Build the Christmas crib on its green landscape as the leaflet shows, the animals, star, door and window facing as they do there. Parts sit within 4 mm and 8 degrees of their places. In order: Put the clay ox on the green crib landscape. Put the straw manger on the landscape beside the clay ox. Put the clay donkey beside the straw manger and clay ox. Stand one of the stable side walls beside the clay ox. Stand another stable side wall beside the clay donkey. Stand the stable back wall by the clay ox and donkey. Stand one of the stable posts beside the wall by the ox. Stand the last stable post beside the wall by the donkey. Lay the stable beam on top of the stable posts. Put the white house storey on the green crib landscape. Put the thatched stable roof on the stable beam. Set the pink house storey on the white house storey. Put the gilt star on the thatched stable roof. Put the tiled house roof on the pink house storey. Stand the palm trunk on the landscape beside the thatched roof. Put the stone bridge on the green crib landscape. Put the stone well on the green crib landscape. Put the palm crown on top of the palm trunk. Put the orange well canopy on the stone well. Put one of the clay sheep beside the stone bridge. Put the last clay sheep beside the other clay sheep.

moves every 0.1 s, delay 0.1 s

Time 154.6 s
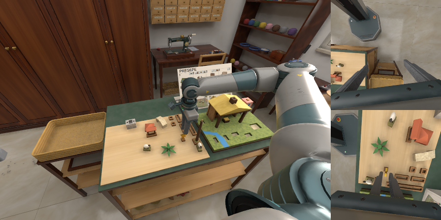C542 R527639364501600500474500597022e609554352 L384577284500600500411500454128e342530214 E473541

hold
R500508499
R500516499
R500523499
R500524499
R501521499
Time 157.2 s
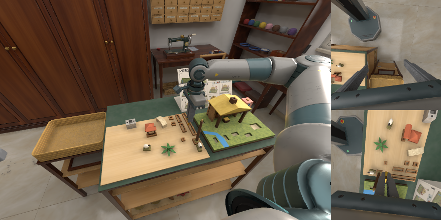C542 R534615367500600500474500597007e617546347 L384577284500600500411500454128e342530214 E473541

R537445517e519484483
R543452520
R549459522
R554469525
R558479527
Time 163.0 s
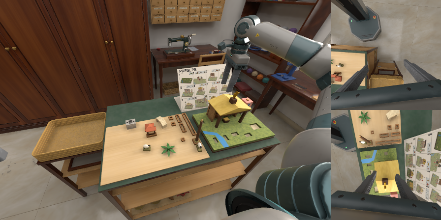C542 R574591397501600500507500600072e628544336 L384577284500600500411500454128e342530214 E473541

R442499492500524501500e472489524
R442499493500524501500e470489524
R442499493500524500500e466488525
R441499493500524500500
R441499492500524501500
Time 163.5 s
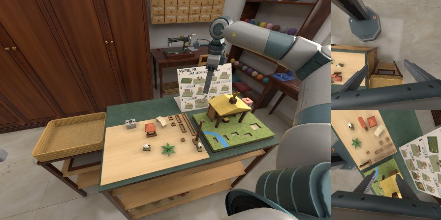C542 R549591395501600500542500591072e615538347 L384577284500600500411500454128e342530214 E473541

R442500492500524501500
R443503493501523501500
R443506493500523500500
R442511493500524500500e455494521
R442515493500524501500
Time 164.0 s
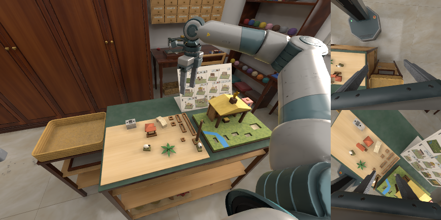C542 R524593392501600499571500570072e597535356 L384577284500600500411500454128e342530213 E473541

R442522493501524501500
R443527493501523501500
R444534493500523501500
R447539494500522500500
R451545494500520500500
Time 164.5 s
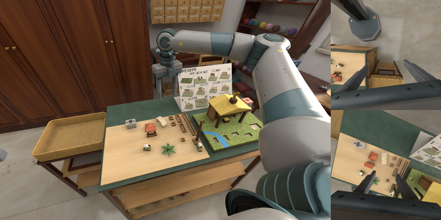C542 R499604389501600499592500540072e577538364 L384577284500600500411500454128e342530213 E473541

R455550494501518501500e458520510
R462555495501516501500
R468558496501514501500
R476561497501511501500
R482561497501508501500
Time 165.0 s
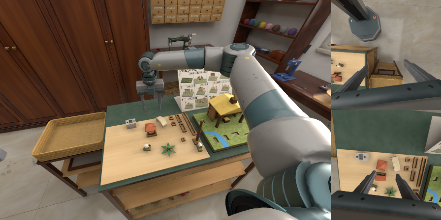C542 R481627387501600499599499515072e561548367 L384577284500600500411500454128e342530213 E473541

R490553498
R495541499
R499524499
hold
hold
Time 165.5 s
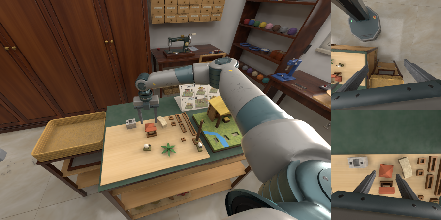C542 R476646387500600499599500510072e557558367 L384577284500600500411500454128e342530213 E473541

hold
hold
hold
R502499500
hold
R502499500
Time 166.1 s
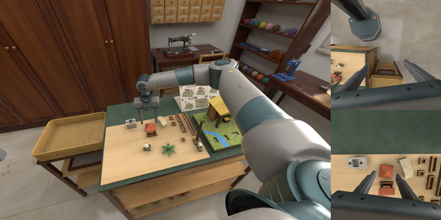C542 R477647387500600500599500510072e557558368 L384577284500600500411500454128e342530213 E473541

hold
hold
R501508499499501500500
R501517499
R501524499
R501525499
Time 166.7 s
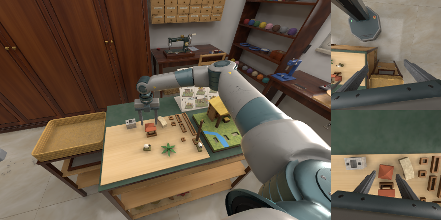C542 R477651387500600499600500510072e557561367 L384577284500600500411500454128e342530213 E473541

R501521500
R501517499
R501509499
R501504499
hold
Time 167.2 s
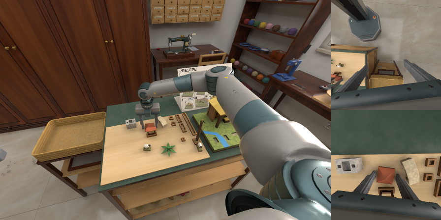C542 R477658387500600499600500510072e556565367 L384577284500600500411500454128e342530213 E473541

hold
R501499499500500500474
hold
hold
hold
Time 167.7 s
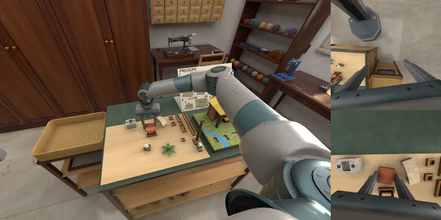C542 R477658387500600499600500510058e556565367 L384577284500600500411500454128e342530213 E473541

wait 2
R501486500e498490501
R503472500
R506455501
R512446501
R519440503
R525439504500499500500
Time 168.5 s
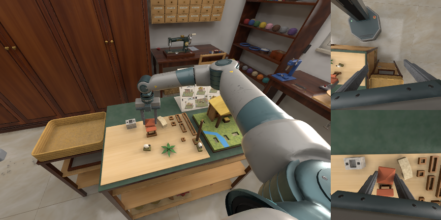C542 R479643387500600499600500510058e561554367 L384577284500600500411500454128e342530213 E473541

R532440506
R538443507
R544447508499499499500
R548452509499498499500e537476490
R551456510
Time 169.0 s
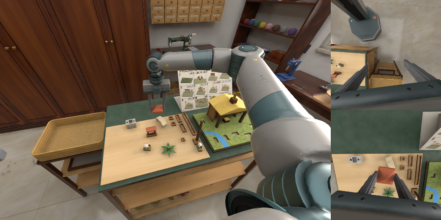C542 R494618391500600499599500511058e577542364 L384577284500600500411500454128e342530213 E473541

R554460511500498500500
R558465511
R560469512500498500500
R562473512
R563476512500498499500
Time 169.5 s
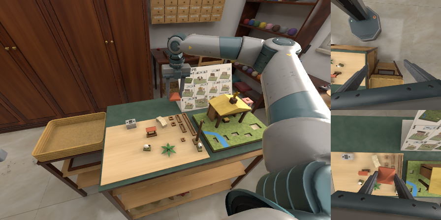C542 R518603396499600499599501514058e597538357 L384577284500600500411500454128e342530213 E473541

R564481512
R565484513500498499500e534500481
R566489513e533501480
R567492513500498499500
R567495513500498499500
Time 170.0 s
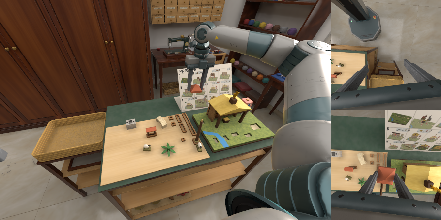C542 R546596402500600499599500516058e614539348 L384577284500600500411500454128e342530213 E473541

R567497513500498499500
R566499513500498500500
R566499513500498500500
R567499513500498499500
R567499513
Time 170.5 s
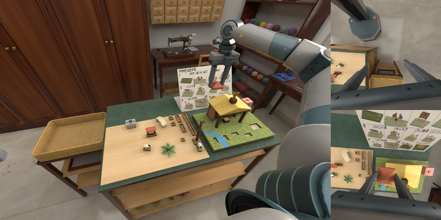C542 R576595409499600498598501520058e624543340 L384577284500600500411500454128e342530213 E473541

R567499512500498499500e512502489
R566499513e509501491
R566499513501498499500e507499492
R566500513501498499500
R565507512501498499500
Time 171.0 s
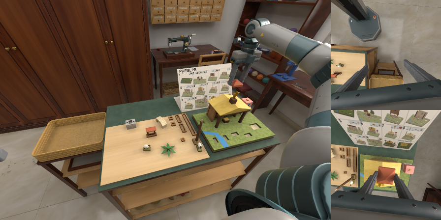C542 R605595415500600498597501522058e629543335 L384577284500600500411500454128e342530213 E473541

R561517512501498499500
R555531511
R547542509
R536551507501499499500
R526554505
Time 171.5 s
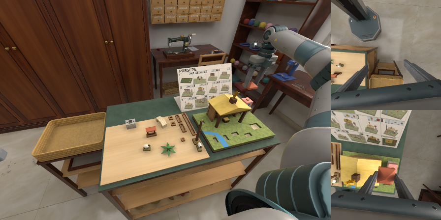C542 R629607420500600498597501525058e628547336 L384577284500600500411500454128e342530213 E473541

R515549503501499499500
R507539501
R502523500
hold
hold
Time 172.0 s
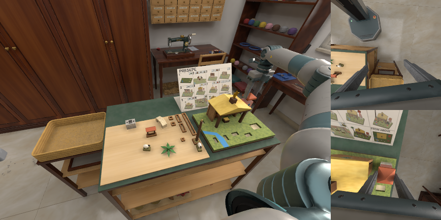C542 R635625421501600498597500526058e628552337 L384577284500600500411500454128e342530213 E473541

hold
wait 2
R498498498
R497498498
hold
hold
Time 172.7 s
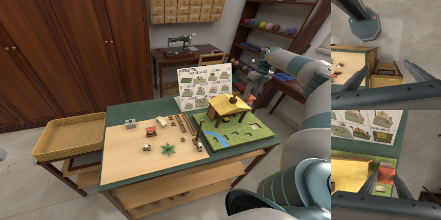C542 R634625421501600499597500526058e628552337 L384577284500600500411500454128e342530213 E473541

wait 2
R499499498
hold
R500501497
R500503498
R500504498
R499504498
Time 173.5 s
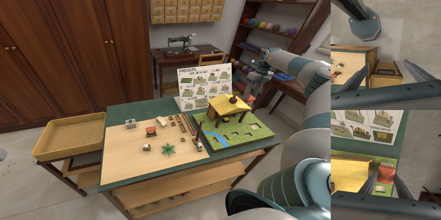C542 R634626421501600499597500526058e628552337 L384577284500600500411500454128e342530213 E473541

R499503498
R499503498
R500503499
R500503499
hold
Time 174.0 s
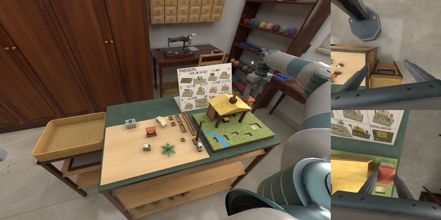C542 R634629421501600499597500526058e628553337 L384577284500600500411500454128e342530213 E473541

hold
hold
R500500499500500500510
R500500499500500500508
hold
R499498498
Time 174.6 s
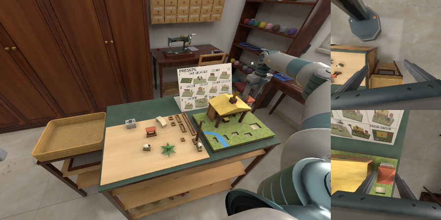C542 R634629421500600499597500526066e628553337 L384577284500600500411500454128e342530213 E473541

hold
hold
hold
R500487499
R499474499
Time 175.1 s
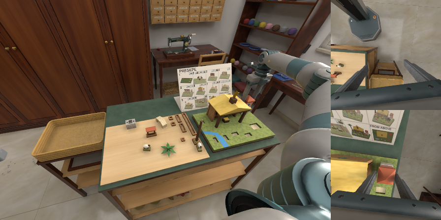C542 R634628421500600499597500526066e628553337 L384577284500600500411500454128e342530213 E473541

R497456497
R494445494
R488439490e504482494
R481440485500500500462e506482493
R471446479
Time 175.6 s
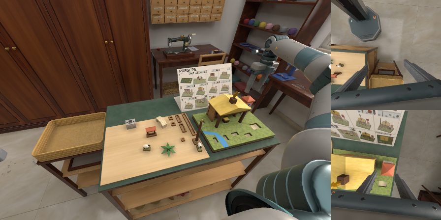C542 R631607419500600499597500526064e631547334 L384577284500600500411500454128e342530213 E473541

R463454474
R456466469
R450478465
R447489462
R445495461
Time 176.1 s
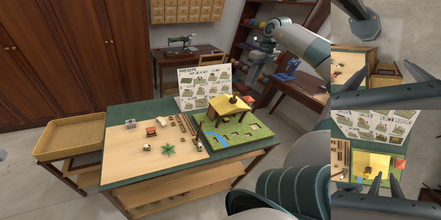C542 R612593406501600500597499526028e636546327 L384577284500600500411500454128e342530214 E473541

R444498461
R443500461
R444500461
R444501461
R444503461e495494505
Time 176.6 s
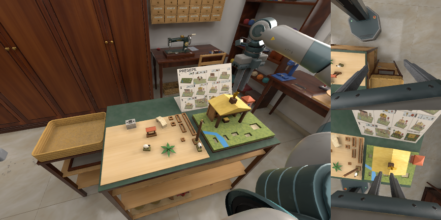C542 R588592390501600500597499526028e638548325 L384577284500600500411500454128e342530214 E473541

R444504461
R444507461
R444509461
R445513462
R446517462
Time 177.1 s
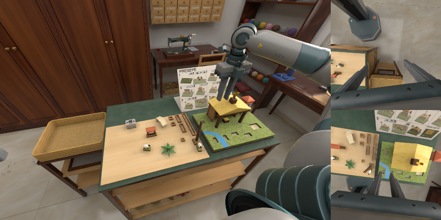C542 R565596374501600500597499525028e634545330 L384577284500600500411500454128e342530214 E473541

R448523464
R453527467
R465529475
R477528483e490502511
R488519490e494500506
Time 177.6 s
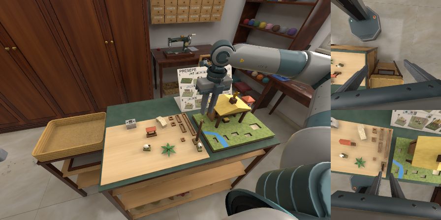C542 R547607362501600499597499526028e628545337 L384577284500600500411500454128e342530214 E473541

R495509495500500501500
hold
hold
hold
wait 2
R501500499
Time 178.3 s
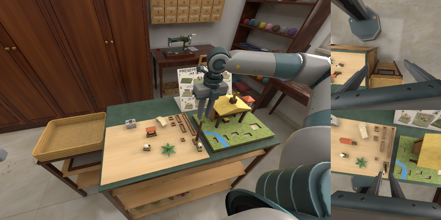C542 R546609361500600499597500526028e627545338 L384577284500600500411500454128e342530214 E473541

hold
R501500499
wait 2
R500508499
R500517499
R500527499
R500531500
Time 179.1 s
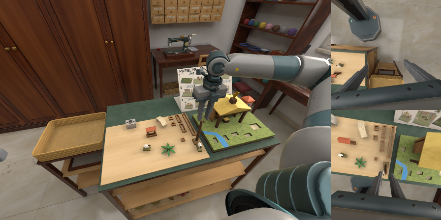C542 R546615361500600499597500525028e627546338 L384577284500600500411500454128e342530214 E473541

R501532499
R501529499
R500523499
R500517499
R500510499
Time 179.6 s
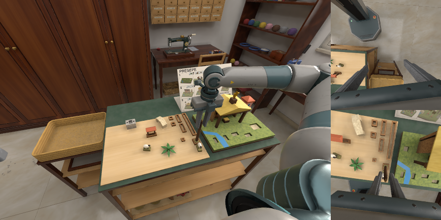C542 R546627361500600499597500526028e627550338 L384577284500600500411500454128e342530214 E473541

hold
hold
R500500498
R500500498500500501473
hold
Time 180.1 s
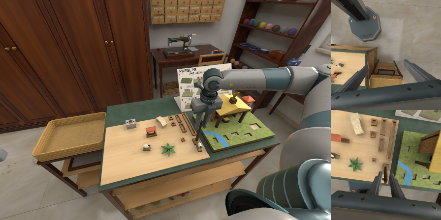C542 R546628361500600499597500526013e627551338 L384577284500600500411500454128e342530214 E473541

hold
R500499499
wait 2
R500487500
R502474503
R508466518
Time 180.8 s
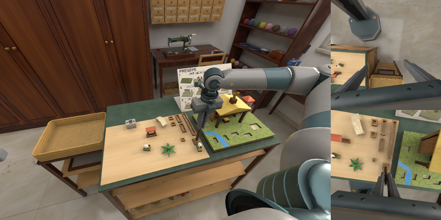C542 R546625361499600499597501526011e628550337 L384577284500600500411500454128e342530214 E473541

R516466534e501489498
R523475549500500499500
R526485557
R527497559
R526506557
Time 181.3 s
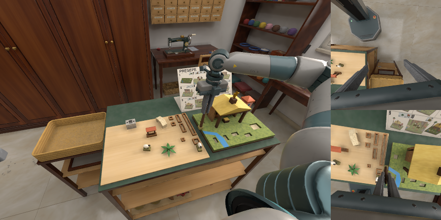C542 R555615382499600498597501526011e627547338 L384577284500600500411500454128e342530214 E473541

R521514544
R515518530
R508514515
hold
hold
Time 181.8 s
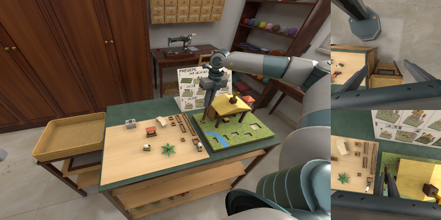C542 R561621395500600499597500526011e625549339 L384577284500600500411500454128e342530213 E473541

R500500499
hold
hold
R499500499
R499500499
R499501499
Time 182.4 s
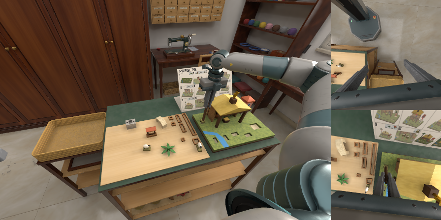C542 R561622395500600499597500526011e625549340 L384577284500600500411500454128e342530213 E473541

R500503499
R500504499
R500504499
R500504499
R500505499
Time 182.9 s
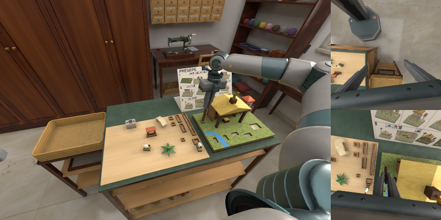C542 R560624395500600499597500526011e625549340 L384577284500600500411500454128e342530213 E473541

R500506499
R500506499
hold
hold
R500500498
